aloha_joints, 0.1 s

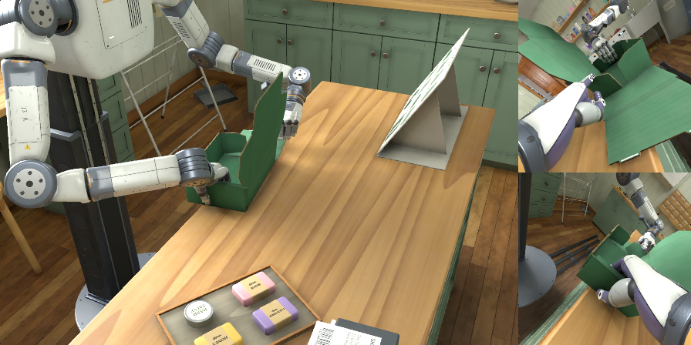R joints 17 32 -45 100 77 -71 -71, 358 -60 826, -4 15 -99, -28 95 16, 6, tips 15 37 124, 22 59 126, 4 57 124, -12 57 122, -27 58 109. L joints -1 33 -2 80 96 -82 -97, 403 264 810, 5 -41 -91, -12 90 -41, 0, tips 26 -82 89, 26 -148 92, 5 -40 64, -10 -38 58, -29 -36 54. Torso joints 802. Base. Camera 996 -985 1624, -39 74 -55, 89 45 -3
[-0.016, 0.581, -0.042, 1.404, 1.679, -1.425, -1.692, 0.00, 0.026, -0.082, 0.089, 0.026, -0.148, 0.092, 0.005, -0.040, 0.064, -0.010, -0.038, 0.058, -0.029, -0.036, 0.054, 0.290, 0.559, -0.784, 1.745, 1.346, -1.233, -1.247, 0.07, 0.015, 0.037, 0.124, 0.022, 0.059, 0.126, 0.004, 0.057, 0.124, -0.012, 0.057, 0.122, -0.027, 0.058, 0.109, 0.802, 0.000, 0.000, 0.000]

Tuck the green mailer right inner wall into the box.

[-0.016, 0.582, -0.045, 1.402, 1.672, -1.423, -1.694, 0.00, 0.026, -0.082, 0.088, 0.028, -0.148, 0.092, 0.005, -0.040, 0.064, -0.010, -0.037, 0.059, -0.029, -0.036, 0.054, 0.292, 0.558, -0.784, 1.743, 1.347, -1.234, -1.248, 0.00, 0.016, 0.040, 0.124, 0.021, 0.054, 0.124, 0.004, 0.056, 0.124, -0.012, 0.057, 0.122, -0.027, 0.059, 0.109, 0.801, 0.000, 0.000, 0.000]
